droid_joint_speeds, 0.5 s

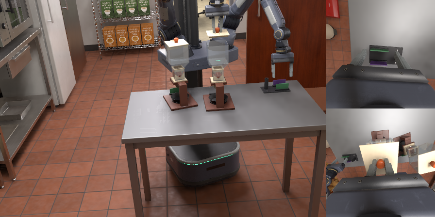R joints -5 36 34 62 -36 99 53, 517 -108 1207, 0 0 -100, -34 -94 0, 23. L joints -6 44 -25 96 12 26 -42, 539 273 897, 23 -9 -97, -34 -94 0, 83. Torso joints 570. Base. Camera 2163 -929 1701, -86 26 -44, 33 94 -8

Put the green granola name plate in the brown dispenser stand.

[0.00, 0.00, 0.00, 0.00, 0.00, 0.00, 0.00, 0.87, 0.05, 0.05, 0.04, -0.02, 0.01, -0.04, -0.02, 0.25, 0.000, 0.000, 0.000, 0.000]
